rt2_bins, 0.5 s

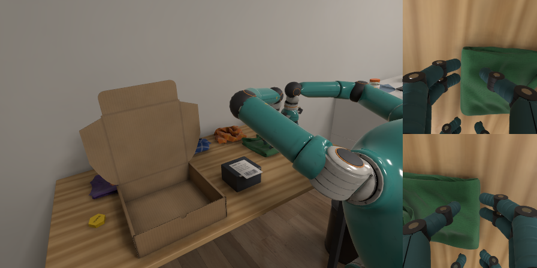R 552 -118 874, 9 0 -100, -99 -5 -9, 25, tips 0 -22 146, 12 21 146, -12 21 146. L 546 3 871, 8 0 -100, 100 3 8, 26, tips 0 22 145, 12 -20 147, -12 -21 147. Base. Camera -165 726 1362, 82 -42 -39, -49 -87 -9

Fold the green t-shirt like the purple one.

0 127 128 122 128 130 128 203 128 128 128 128 128 128 128 128 128 127 128 122 128 128 128 202 128 128 128 128 128 128 128 128 128 128 128 128
